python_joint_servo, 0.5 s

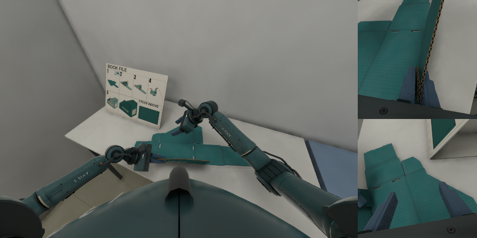R joints 36 15 -40 90 -123 74 -35, 504 16 109, 18 63 -76, 97 -24 2, 70. L joints 10 44 -41 110 -99 46 -78, 364 77 41, 16 -80 -58, -95 5 -32, 9. Torso joints 447. Base. Head 0 46. Camera 110 0 577, 70 0 -72, 0 -100 0
right.servo_j([0.630, 0.262, -0.700, 1.571, -2.153, 1.287, -0.610])
right.gripper.move(0.070)
left.servo_j([0.168, 0.774, -0.715, 1.918, -1.734, 0.800, -1.359])
left.gripper.move(0.009)
torso.move(0.447)
base.move(0.000, 0.000, 0.000)
head.move(0.002, 0.798)

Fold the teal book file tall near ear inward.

right.servo_j([0.583, 0.446, -0.584, 1.891, -1.988, 1.400, -0.576])
right.gripper.move(0.031)
left.servo_j([0.111, 0.804, -0.708, 1.974, -1.793, 0.747, -1.285])
left.gripper.move(0.007)
